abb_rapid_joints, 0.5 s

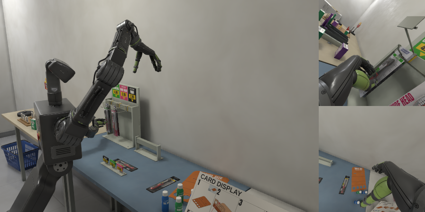R joints 150 24 -99 70 110 -98 46, 440 -118 651, 0 0 -100, 100 0 0, 96, tips 15 -12 123, 21 106 124, 4 106 125, -13 107 122, -28 104 102. L joints -3 57 -8 70 129 46 23, 463 726 148, 94 33 -6, 32 -94 -10, 17, tips 16 -31 124, 21 -64 125, 5 -63 125, -12 -58 122, -27 -60 110. Torso joints 446. Base. Camera -167 -1473 863, 43 86 -26, 89 -45 -1
T_ROB_R: MoveAbsJ [150.1,24.0,-98.9,70.3,109.8,-97.9,46.1], vmax, fine, tool0;
T_ROB_R: g_MoveTo 96.0;
T_ROB_R: Set_thumb [14.9,-12.0,123.1];
T_ROB_R: Set_index [21.1,105.6,124.2];
T_ROB_R: Set_middle [3.9,106.3,125.3];
T_ROB_R: Set_ring [-12.6,106.7,121.6];
T_ROB_R: Set_little [-28.2,104.3,102.2];
T_ROB_L: MoveAbsJ [-3.0,56.7,-7.8,69.6,129.3,46.3,22.8], vmax, fine, tool0;
T_ROB_L: g_MoveTo 17.0;
T_ROB_L: Set_thumb [15.6,-31.4,124.0];
T_ROB_L: Set_index [21.2,-64.0,125.5];
T_ROB_L: Set_middle [4.6,-62.7,125.4];
T_ROB_L: Set_ring [-12.5,-58.0,121.6];
T_ROB_L: Set_little [-27.1,-59.6,109.5];
Set_torso [446.0];
Set_base [0.0,0.0,0.0];

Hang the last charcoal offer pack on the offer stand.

T_ROB_L: g_MoveTo 27.1;
T_ROB_L: Set_thumb [15.9,-26.6,124.2];
T_ROB_L: Set_index [21.2,-69.0,125.5];
T_ROB_L: Set_middle [4.6,-67.7,125.4];
T_ROB_L: Set_ring [-12.5,-66.0,121.6];
T_ROB_L: Set_little [-27.1,-67.2,109.5];
Set_base [0.0,-0.2,0.0];
